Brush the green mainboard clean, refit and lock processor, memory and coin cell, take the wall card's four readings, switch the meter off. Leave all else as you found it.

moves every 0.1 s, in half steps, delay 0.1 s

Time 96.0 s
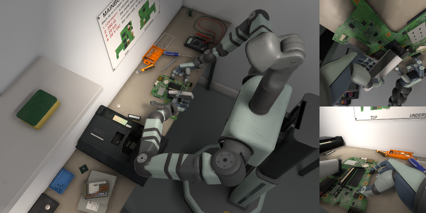C561 R518800460459566437414494551039t515504605i515573606m505537560r491534554e606720482 L522789428542499591462409517037t512488605i518439605m504438605r490437602e482742324

L505470497
L507458496t504478496i500510498m500506498r500503499
L503456497t501472492i500515496m500508497r501504499
L483468507t501467490i500519495m500510497
L454482523t500467490
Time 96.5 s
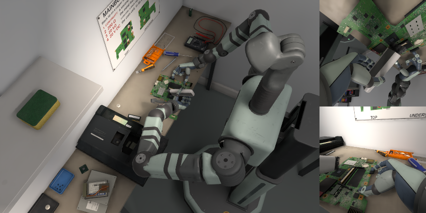C561 R518800460459566437414494551039t515504605i515573606m505537560r491534554e606720482 L523782427542500591461410517037t516487605i517437605m504438605r489438602e481738323

L435494534
L427500538t499470491i499518495
L427506538t498474493i499515496m500508498r500502500
L429510538t497478495i500513497m500507498
L446522529t497481496i500511497m500506498r500501500
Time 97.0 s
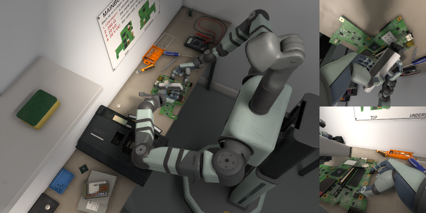C561 R518800460459566437414494551039t515504605i515573606m505537560r491534554e606720482 L507781436542500591461410518036t515486605i517438605m503438605r490438602e481733331

L473534514t497483497i500511498m501506499
L496540501t498484497i500510498
L507532496t499480496i500511498
L514520492t500475494i500513497m500508498r500503499
L518508489t501472492i500515496m500509497
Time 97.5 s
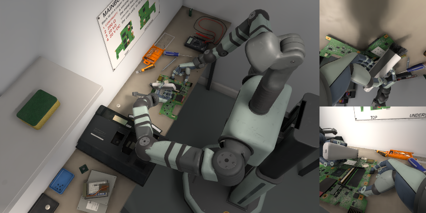C561 R518800460459566437414494551039t515504605i515573606m505537560r491534554e606720482 L500789440542499591461409517037t513487605i517438605m504437605r490437602e483736337

L522502488
L524500487t503472493
L524498487t504472493i499514497
L522496488
L522496490t504473493i499513497m500508498r500503500e501510487
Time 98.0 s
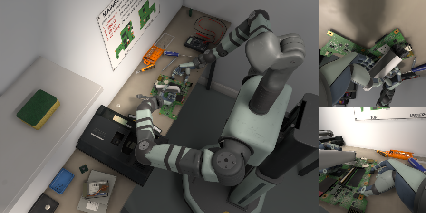C561 R518800460459566437414494551039t515504605i515573606m505537560r491534554e606720482 L506790437542500591461409517037t511487605i518439605m504438605r490437602e483737334

L524498489t504475494i500512497
L524500487t504476495i500511498m500507498
L524500487t504477495
L524500489t504478496i500510498
L522500490m500507498
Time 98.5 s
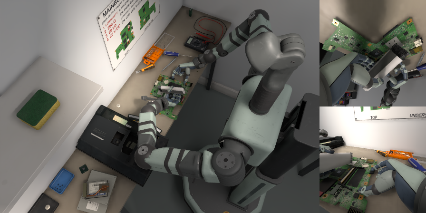C561 R518800460459566437414494551039t515504605i515573606m505537560r491534554e606720482 L512789435542500591462409517037t511488605i518439605m504438605r490436602e482739330

L522500488t505479496i499509498m500506498
L524502487
L524502489t505478496i499510498
L522500490t504472493i500513497m500508498r500503499
L522500488t504469492i500515497m500509498r500504499
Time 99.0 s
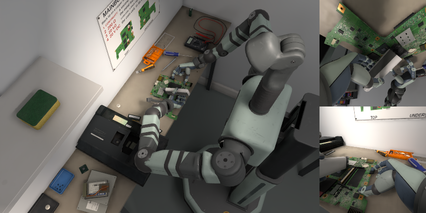C561 R518800460459566437414494551039t515504605i515573606m505537560r491534554e606720482 L518789432542499591461409517037t513488605i517439605m504438605r490437602e482741328

L524500487i500515496
L520488490t504470492
L514470492t505472493i499513497m500508498r500503500
L507458496t504475494i499511497m500507498
L504456499t501478495m500506498
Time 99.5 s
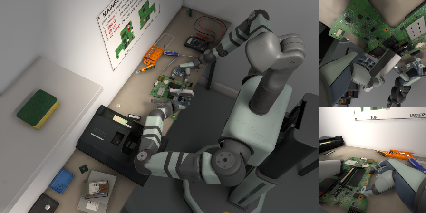C561 R518800460459566437414494551039t515504605i515573606m505537560r491534554e606720482 L523787430542500591461409517037t515487605i518438605m504438605r489438602e482741326

L486466508t499480496i500511497
L454482523t498481496i500511498
L432494533t498478495i500512497
L427500536t499475494i500514497m500507498r500503499
L427506536t499472493i500516497m500508498
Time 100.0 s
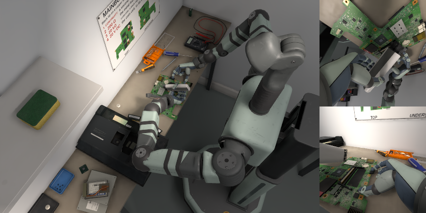C561 R518800460459566437414494551039t515504605i515573606m505537560r491534554e606720482 L515780434542500591461409517037t515487605i517437605m503438605r489438602e481735329

L427512536t499471492i500517496m500509498r501504499
L443522526r501503500
L472532512t499473493i500516496
L496536501t499475494i500515497m501508498
L507530496t499476495i500513497
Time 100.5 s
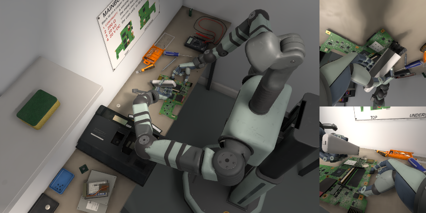C561 R518800460459566437414494551039t515504605i515573606m505537560r491534554e606720482 L500785442542500591461409518036t514487605i518438605m503438605r490438603e483734338

L514520492t499479495i499512497m500507498
L520510489t498480496i499511498r500503499
L516504491t500481496i499509498m500506498
Lt501479496i500510498
L501500498t502478496i500511498m500507498
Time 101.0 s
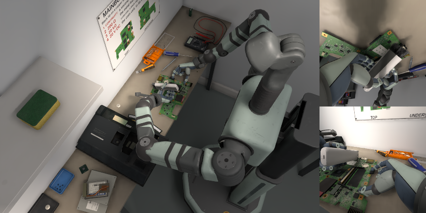C561 R518800460459566437414494551039t515504605i515573606m505537560r491534554e606720482 L504789440542499591461409517037t511488605i517439605m503438605r490437603e484737337

Lt503474494i500512497m500508498
Lt503473493i500513497
hold
Lt503474494
hold
L499502498
Lt503476495i499511498m500507498
hold
Lt504478495r500503499
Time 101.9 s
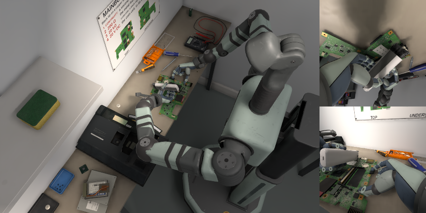C561 R518800460459566437414494551039t515504605i515573606m505537560r491534554e606720482 L504790440542499591462409517037t511488605i517439605m503438605r490437602e484737337

Lt504479496i500510498m500506498
L509500495i500509498
L518498491r500502500e501512489
L524496487t504477495i499510497
L524496487t504475494i499511497m500507498
L522496490t504473494i499512497m500508498r500503499
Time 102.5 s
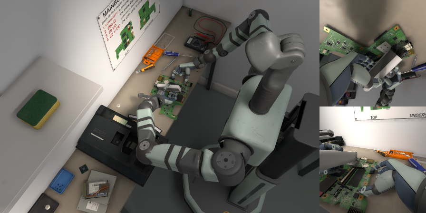C561 R518800460459566437414494551039t515504605i515573606m505537560r491534554e606720482 L507789438542500591462409517037t512488605i517439605m503438605r490437602e483739335

L522498490t505469491i500515496m500509497r500504499
L524500489t506467490i500516496
L524500489t506468491i500515496
L522500488t506469492
L522500488t506471493i499514497m500509498
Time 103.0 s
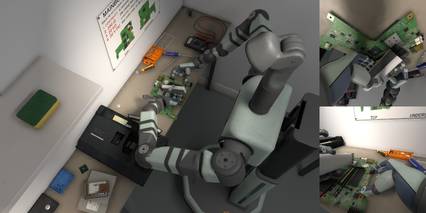C561 R518800460459566437414494551039t515504605i515573606m505537560r491534554e606720482 L513789436542499591462409517037t512487605i518439605m503438605r489437602e483740332

L524502489t506474494i499512497m500507498r500503500
L524504489t505478496i499509498m500506499r500502500
L522504488t505481497i499508499m500505499
L520502489t504483497i500507499
L522500490
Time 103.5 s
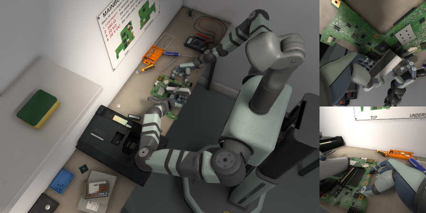C561 R518800460459566437414494551039t515504605i515573606m505537560r491534554e606720482 L519790433542499591462409517037t513488605i517439605m503438605r489437602e483741329

L524500489t504478496i500509498
L524500489t505474494i499512497m500507498r500503500
L524500487t505471493i499513497m500508498
L522500488r500504499
L522500490
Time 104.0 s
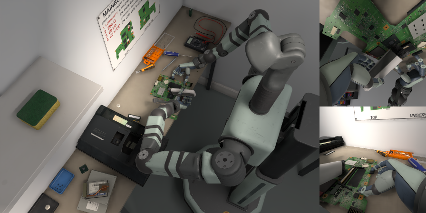C561 R518800460459566437414494551039t515504605i515573606m505537560r491534554e606720482 L525790431542499591462409517037t512488605i517439605m503438605r489437603e483743328

L522498490t506472493
L522496488t506473494i500512497
L522496488
L522496490t505475494i500511497m500507498r500502500
L519480493
